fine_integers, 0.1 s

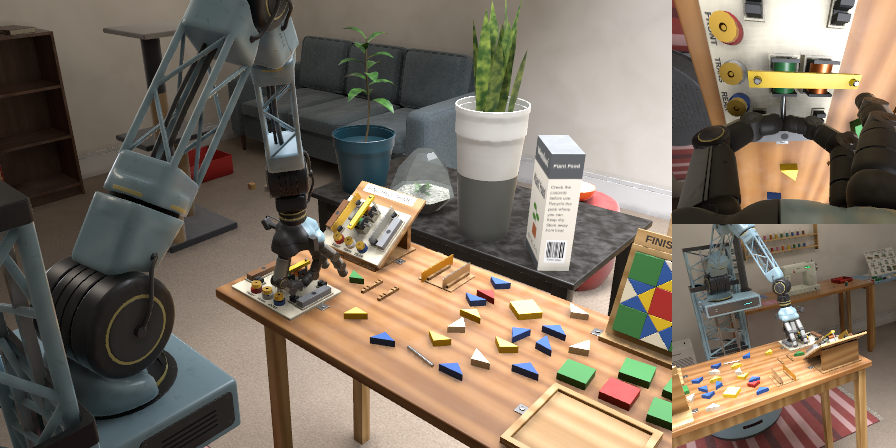R 605 236 34, 11 2 -99, 99 1 11, 0, tips 0 -14 158, 30 100 174, 0 9 160, -30 101 173. Base. Camera -212 -713 754, 64 65 -41, 71 -71 -2
60536,23553,3361,21650,21805,1403,4,0,-1434,15771,3034,10010,17384,0,900,16014,-3034,10071,17318,0,0,0

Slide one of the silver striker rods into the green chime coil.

60509,25281,3370,21657,21800,1411,0,0,-1185,15665,3034,10018,17377,0,493,15810,-3034,10080,17310,3,1,2
